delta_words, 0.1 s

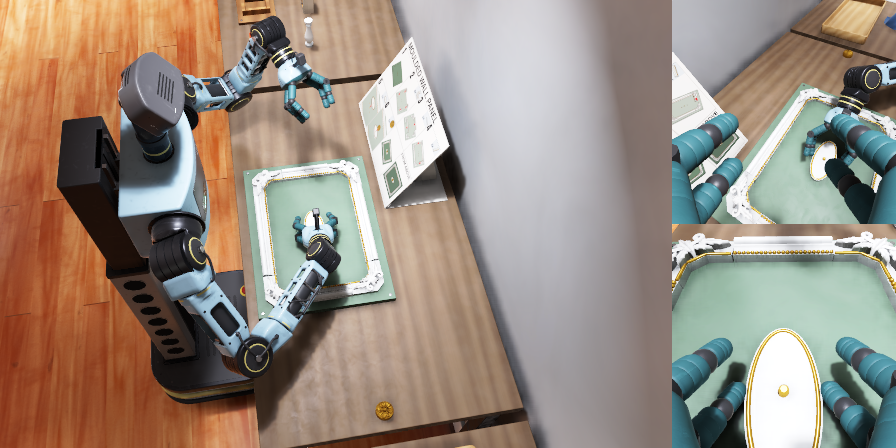R -51 1440 891, -13 58 81, 99 0 16, 71, tips 19 -43 131, 19 44 131, -19 35 132, -19 -36 132. L -43 1138 1046, 54 53 -66, -77 0 -64, 63, tips 19 40 131, 19 -39 131, -19 -39 131, -19 39 131. Base. Camera 1486, 1 85 53, 100 -1 0

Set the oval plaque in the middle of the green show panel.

R up 2 open 1t500499500i500501500m500501500r500500500 L right 0 close 1t500500500i500500500m500500500r500501500 B500500500
